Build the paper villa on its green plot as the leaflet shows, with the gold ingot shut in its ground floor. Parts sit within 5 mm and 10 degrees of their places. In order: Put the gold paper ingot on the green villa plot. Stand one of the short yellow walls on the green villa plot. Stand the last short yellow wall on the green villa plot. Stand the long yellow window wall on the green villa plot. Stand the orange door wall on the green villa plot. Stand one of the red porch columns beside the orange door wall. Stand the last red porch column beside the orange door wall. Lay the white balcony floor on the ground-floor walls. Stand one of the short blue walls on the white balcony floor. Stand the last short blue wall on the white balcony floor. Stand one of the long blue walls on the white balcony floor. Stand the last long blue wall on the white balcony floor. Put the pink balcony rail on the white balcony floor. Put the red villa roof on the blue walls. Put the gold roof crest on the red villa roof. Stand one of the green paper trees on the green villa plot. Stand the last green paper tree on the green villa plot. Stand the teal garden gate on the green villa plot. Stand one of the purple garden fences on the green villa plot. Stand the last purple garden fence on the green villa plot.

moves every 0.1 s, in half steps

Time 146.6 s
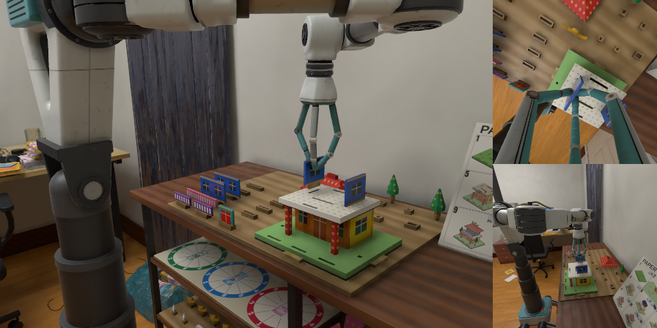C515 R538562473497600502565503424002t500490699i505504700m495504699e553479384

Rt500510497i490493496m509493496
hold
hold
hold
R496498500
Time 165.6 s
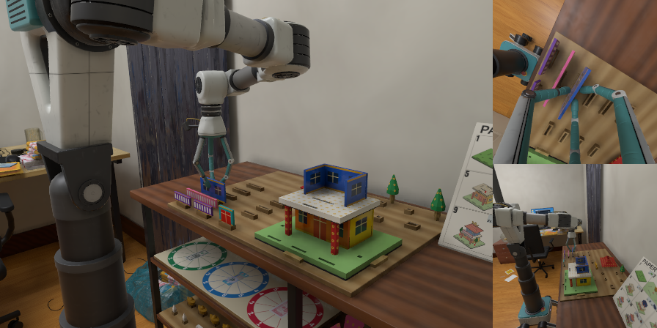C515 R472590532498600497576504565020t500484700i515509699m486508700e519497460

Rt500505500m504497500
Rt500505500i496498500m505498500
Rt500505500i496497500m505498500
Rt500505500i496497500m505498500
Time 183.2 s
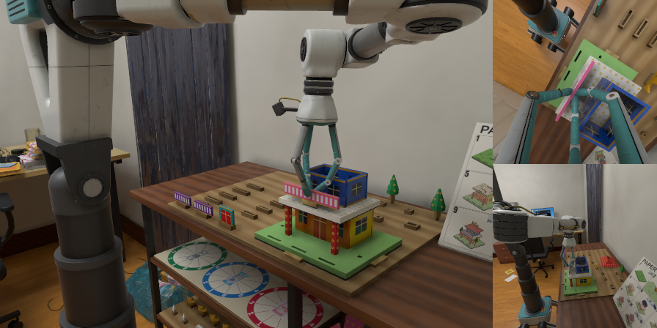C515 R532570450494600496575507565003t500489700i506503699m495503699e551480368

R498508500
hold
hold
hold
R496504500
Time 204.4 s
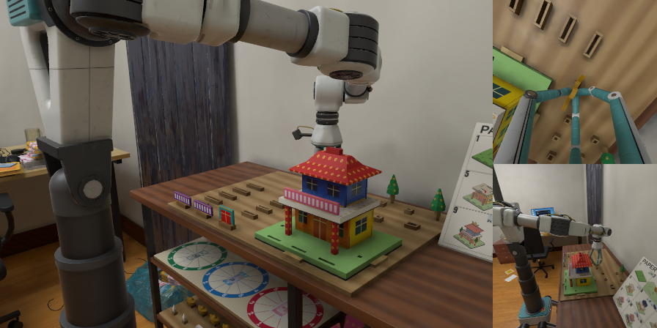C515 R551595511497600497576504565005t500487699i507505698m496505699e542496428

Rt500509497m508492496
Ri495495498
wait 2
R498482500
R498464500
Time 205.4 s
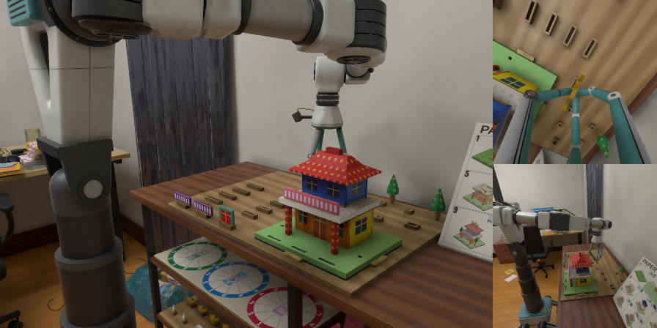C515 R551580511498600498576503565005t500487699i507504698m496504699e544490426

R495366478
R493370456
R492382430
R490394410
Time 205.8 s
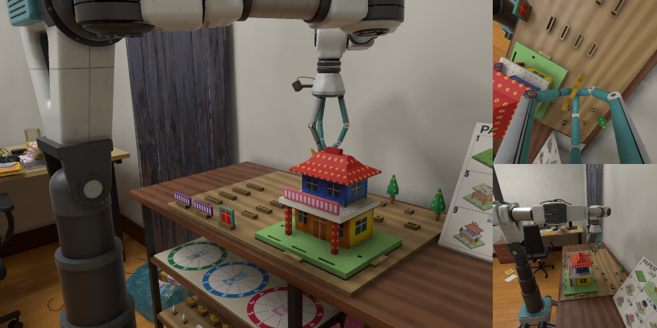C515 R551559503498600498576503565005t500487699i507504698m496504699e548479418

R489406396
R487412390
R487414388e515458388
R487416388e509460390
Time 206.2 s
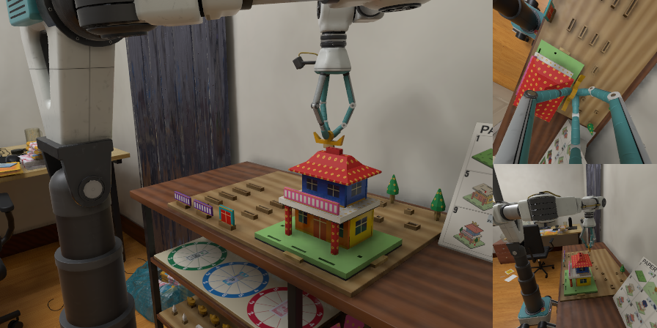C515 R549545485498600498576503565005t500487699i507504698m496504699e552472400

R487418390i496495498m507490496e503460394
R487426394498502502500
R488452408
R490484426
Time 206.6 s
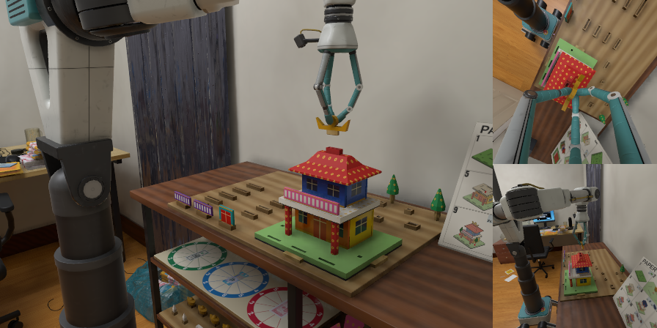C515 R548534468498600498577503564005t500487699i507504698m496504699e552466383

R491512452
R495524476
R496522492
R496514500498500500500i497495499m506490497
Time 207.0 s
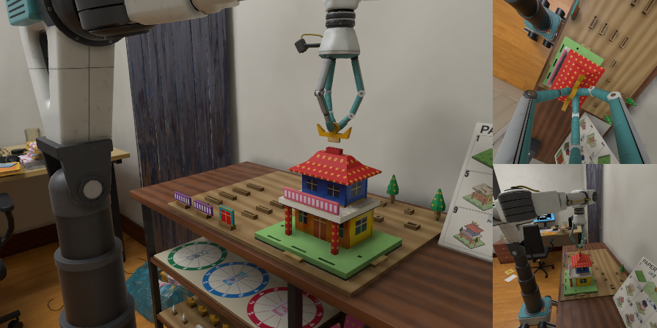C515 R547538463497600497577504564005t500487699i507504698m496504699e552467377

R496508502
R496504502
hold
R498500500
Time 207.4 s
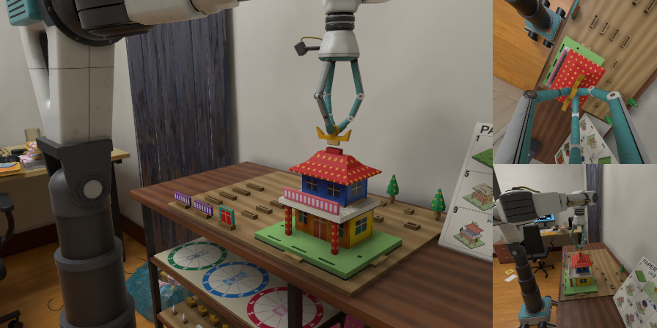C515 R547539463497600497577504564005t500486699i507504699m497504699e552468377

hold
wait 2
R498500500502502500500
R500502500504506502500
R502504500504506504500
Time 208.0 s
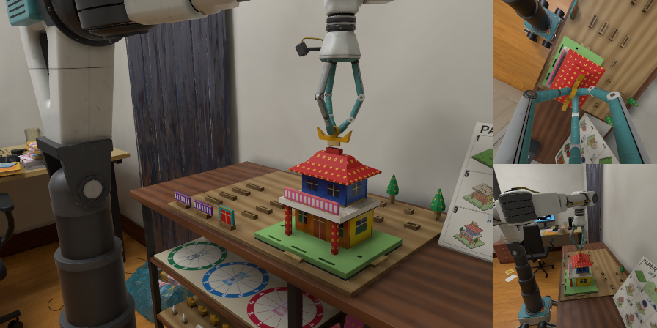C515 R547539464496600498578504563005t500486699i507504699m497504699e552468377

R502506500
R500506500502502502500
R496506500
R496508500
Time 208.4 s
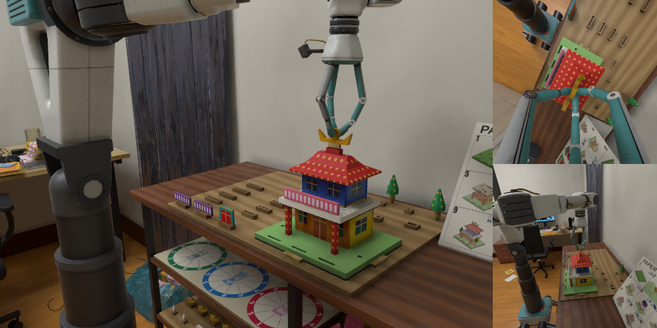C515 R548541464495600499578504562005t500486699i507504699m497504699e552469376

R496508500
hold
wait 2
R496498500
hold
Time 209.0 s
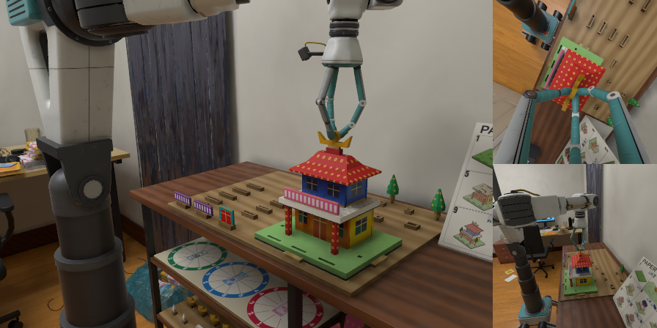C515 R548542464495600499578504562005t500486699i507504699m497504699e552470375

hold
R498506500
R498510500t500507498i498497499m504492497
R498510500t500502499i499499499m501497499
Rt500499500i501500500m499500500
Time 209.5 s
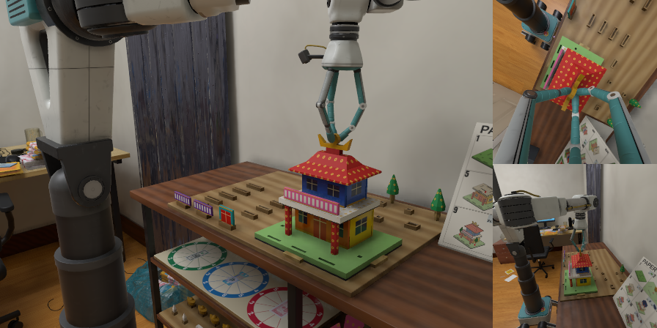C515 R548544464495600499578504562006t500485699i507504699m496504699e552471375

R496500500t500499500i501501500m499501500
Rt500499500i502501500m498501500
Rt500498500i503501500m498501500
Rt500494500i506503500m493503500
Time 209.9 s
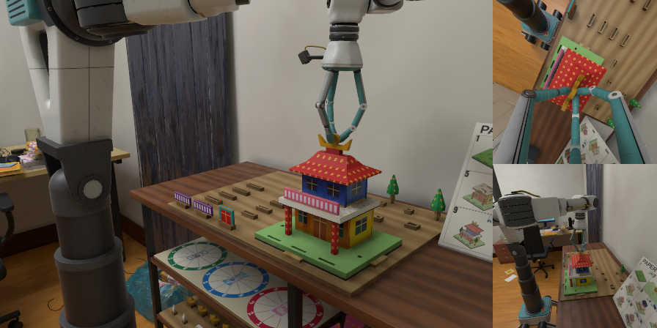C515 R548544464495600499578504562011t500483700i510505699m494505699e552471375

Rt500495500i506503501m490504500
Rt500498500i504503501
Rt500502500i502502501
Rt500503500
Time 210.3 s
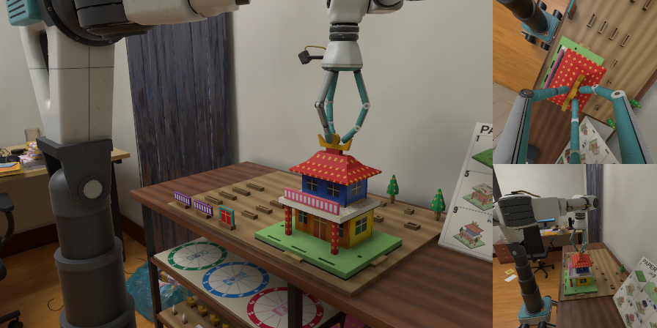C515 R548544463495600499578504562023t500480700i515508700m485509699e552471375

hold
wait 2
R496480500
R498458500500502500500t500498500i503502500m497501500
R504426502500504498500t500492500i508504500m493504500
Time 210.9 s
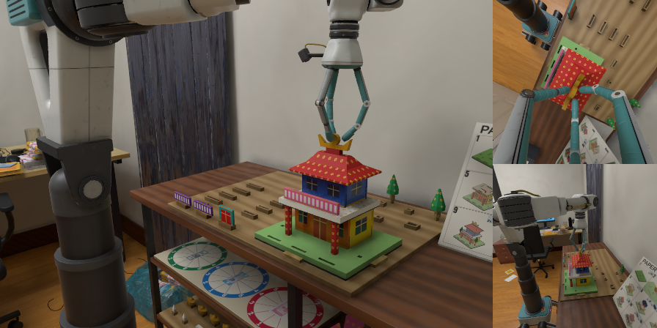C515 R548542463495600499579504562024t500481700i516509700m484509699e552470375

R514408506502510496500t500487500i512507500m488506500
R546430513504528490500m491505500
R579470522506548486500e498480500
R605518527508562482500e500498502
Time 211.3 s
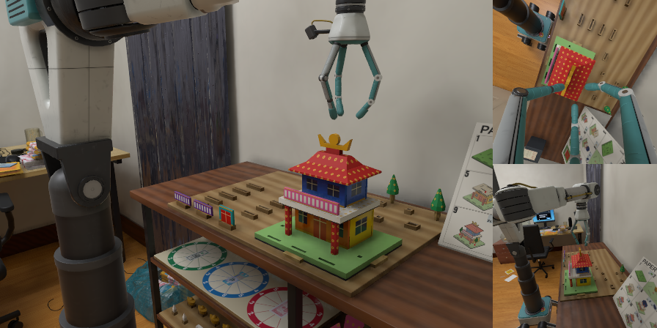C515 R555530465499600502586500551049t500469700i527516700m473515700e552466376

R613548529513566480500
R613564529515566480500
R613568527517564480500
R613568527521564481500
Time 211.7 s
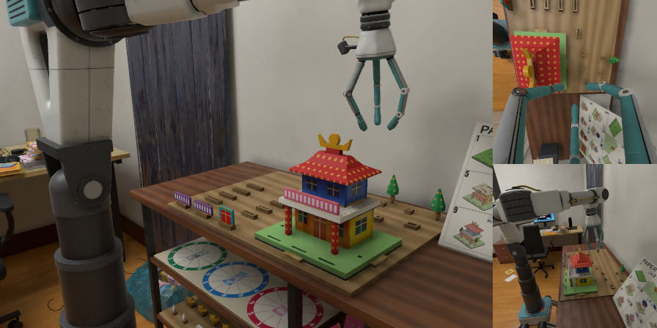C515 R575539471511599507598488515050t500469700i528516700m473515700e552468378

R613570527522564483500
R613570527524564483500
R611570527524562485500
R607572529526560487500
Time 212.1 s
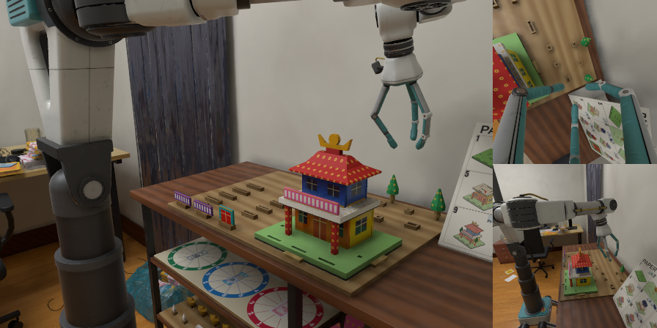C515 R595551475523596513595480477050t500469700i528516700m473515700e553474381

R599574529526554489500
R583572526522544491500
R565570524516530492500
R545568521510520494500
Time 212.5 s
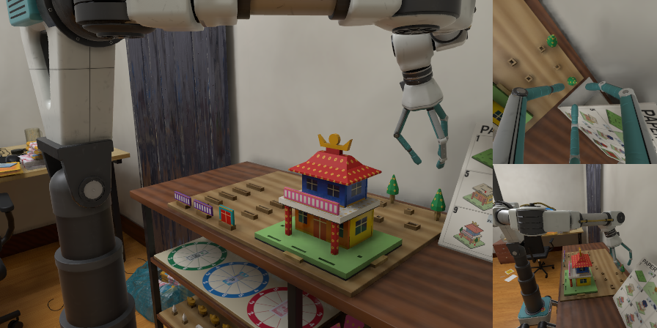C515 R611564480532593517584480450050t500469700i528516700m473515700e553481387

R534568519506512496500
R522558515504506496500
R516544512
R506528508
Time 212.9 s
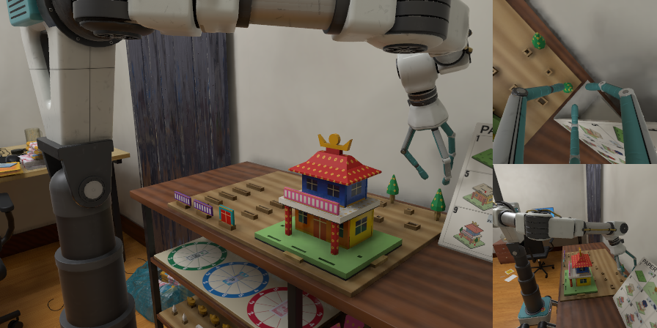C515 R617574483534592518581481445050t500469700i528516700m473515700e552486392

R500514504
R498506502
R498502500
hold
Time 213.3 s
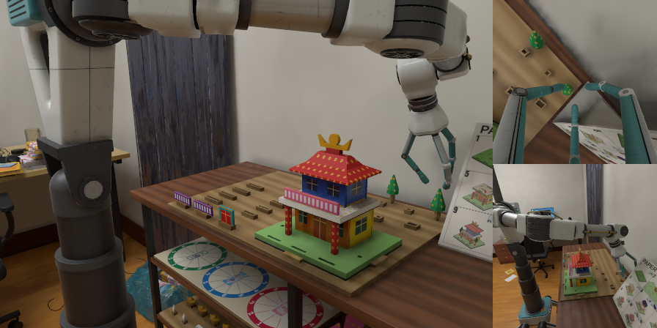C515 R617577483535592518581480445050t500469700i528516700m473515700e552487393

R496498500
hold
hold
hold
R496510500e500504508
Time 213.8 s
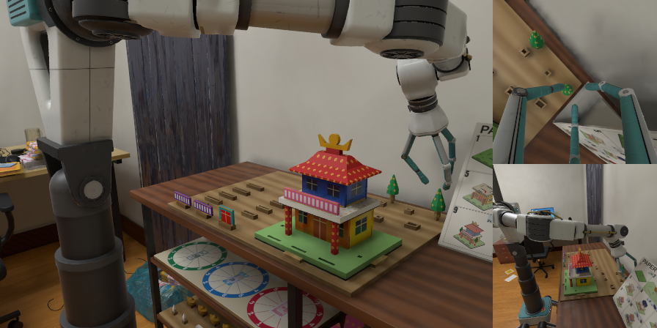C515 R617577483535592518581480445050t500469700i528516700m473515700e552488393

R496524502
R496544502
R496558502
R496564500
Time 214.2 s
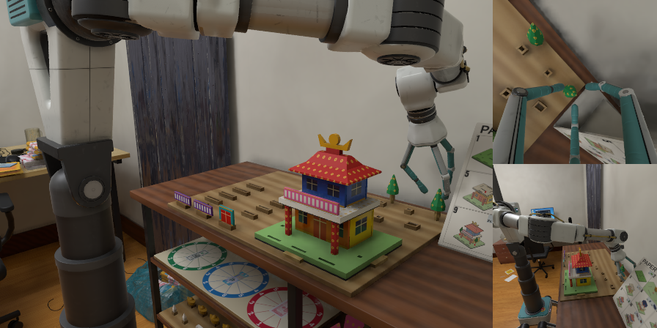C515 R617584484535592518581480445050t500469700i528516700m473515700e552490395

R496562500500500500500
R496550500
R496538500
R496522500
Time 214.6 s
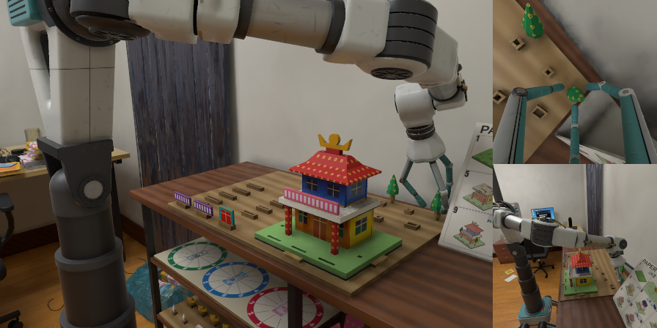C515 R617593484534592518581481445050t500469700i528516700m473515700e551495397

hold
hold
Rt500503500i497498500m503499500
Rt500505500i495497500m505498500
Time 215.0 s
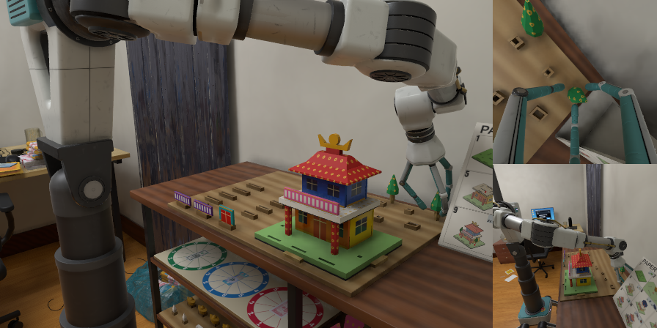C515 R617594484535592518581480445047t500470700i526515700m474515700e551495397

Rt500505500
Rt500505500i495497500m504497500
Rt500505500i495497500m504497500
Rt500505500i495497500m504497500
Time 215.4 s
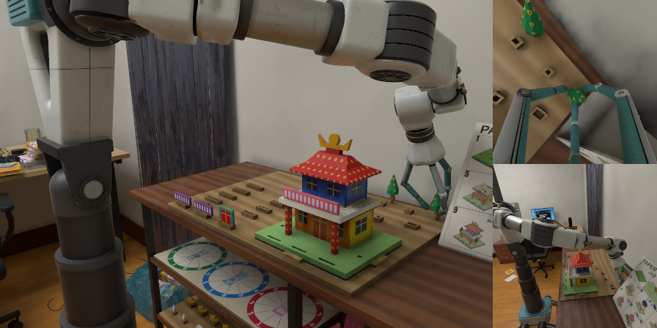C515 R617594484535592518581481445033t500477700i520511700m480512700e551495397

Rt500505500i495497500m504497500
Rt500501500i499499500m501500500
Rt500504499i494496498m506496498
Rt500505498i492496497m508495497
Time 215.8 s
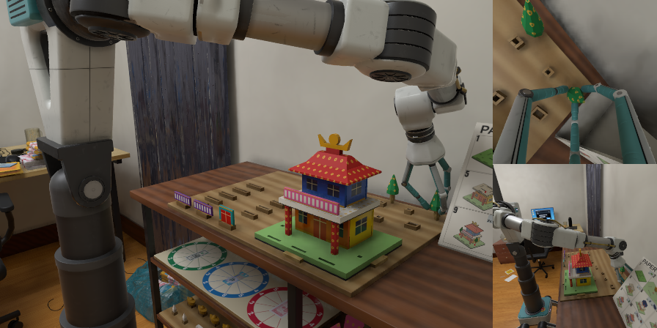C515 R617594484535592518581481445030t500478700i518510700m481511700e551495397

Rt500507498i491495497m509495497
Ri492496498
hold
hold
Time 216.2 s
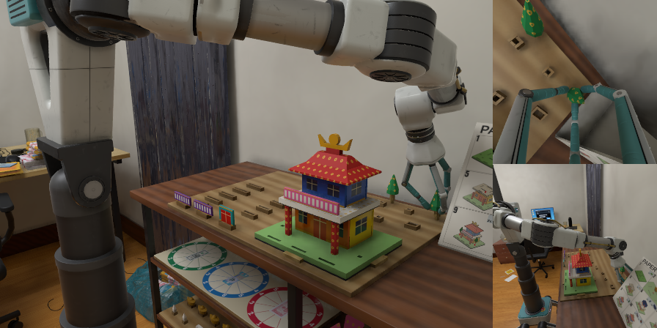C515 R617594484535592518581480445028t500480699i517510699m482511699e551495397

R496480500
R496462498
R490434494500498500500
R482416486500494500500
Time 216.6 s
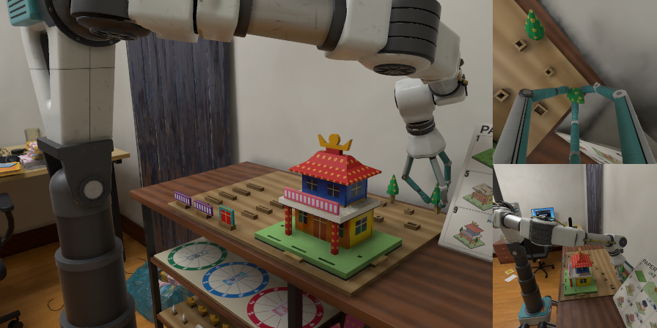C515 R617588483534592518581481445028t500480699i517510699m482511699e551493395

R475392479500492500500
R465380469500490502500
R453386451498486502500
R440408430498482502500
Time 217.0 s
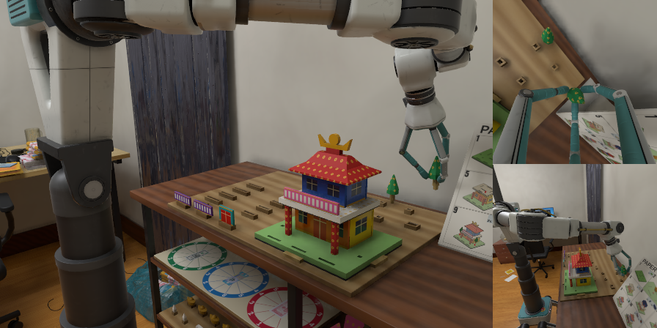C515 R611570478533592520585481450028t500480699i517510699m482511699e553484384

R428450408498476502500
R421486396498474502500e477484367
R417512388498474502500
R417522388500474502500
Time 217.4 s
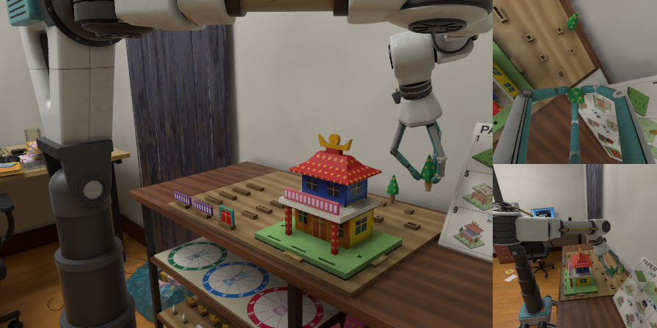C515 R598567461530592524591480463028t500480699i517510699m482511699e550480363

R417524388500474502500
R417526388500472502500
R415528388500472502500
R417526388500472500500i492497498m507494498
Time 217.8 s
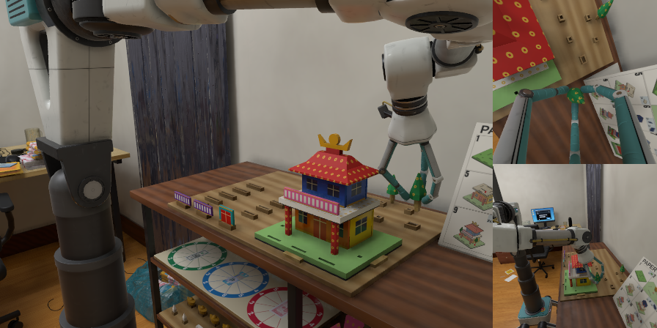C515 R585572442525592529596481478028t500480699i517510699m482511699e541481342

R417528388500474500500
R417526392500474500500
R418530410500476500500
R422534434500480500500
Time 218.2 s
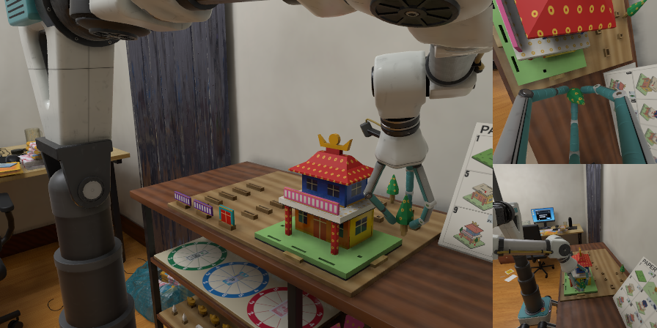C515 R571577425522592533598480492028t500480699i516511699m481510700e529480324

R429538468500486500500i494496498m508496498
R436540496500490500500
R445538521
R451534535
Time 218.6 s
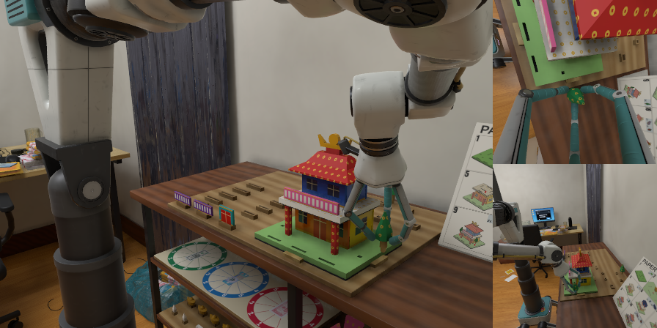C515 R561584424520592534598480497028t500480699i517510699m481510700e526480321

R459526539
R465518535
R477512523
R486506512
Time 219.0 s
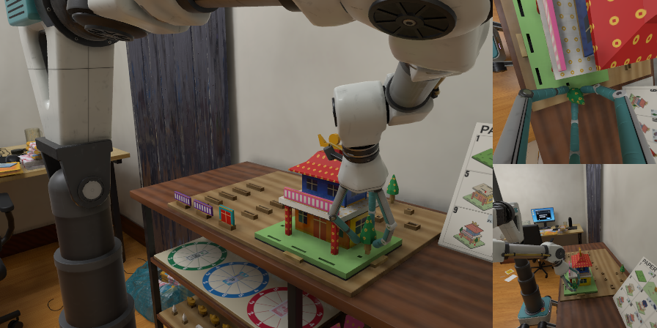C515 R557588429520592534598480497028t500480699i517510699m481510700e530482326

R494504504
R496502500
R496502500m509496497
hold
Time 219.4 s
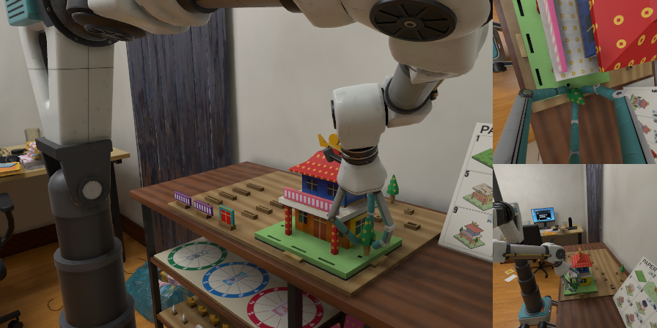C515 R556588430520592534598480497028t500480699i517510699m482510699e530483326

hold
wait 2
R496498506498502502500
R492500510496506502500
R490500514496508504500
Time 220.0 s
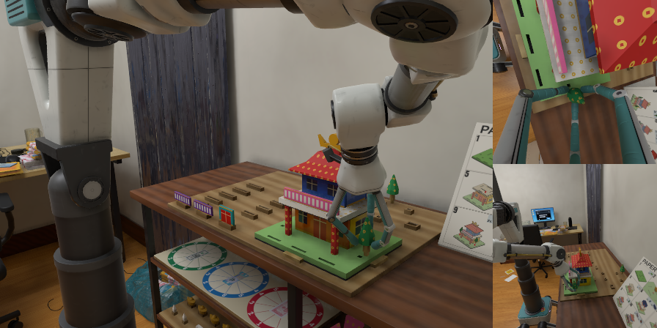C515 R556589430519592533598481496028t500480699i517510699m482511699e531483327

R490500516494510504500e517500520
R490498514494510504500e517498522
R490498514494510502500
R490500512494508502500
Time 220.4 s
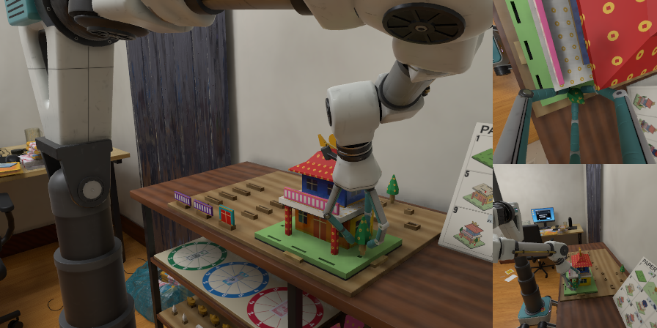C515 R555589432519594529598483491028t500480699i517510699m482511699e534483331

R492502510496506502500
R494504508
R496506504
R496508502m507495498
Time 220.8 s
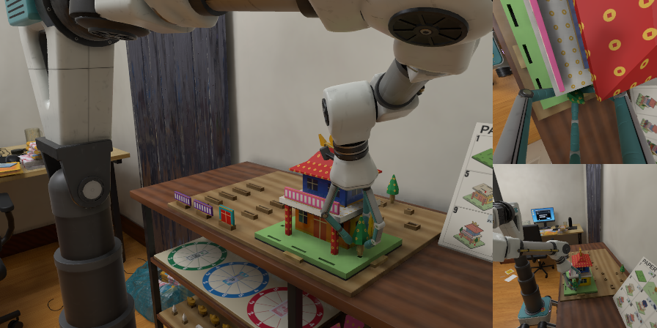C515 R554590433519595527598484489028t500480699i517510699m482511699e536484334

R496508500
R496506500
hold
hold
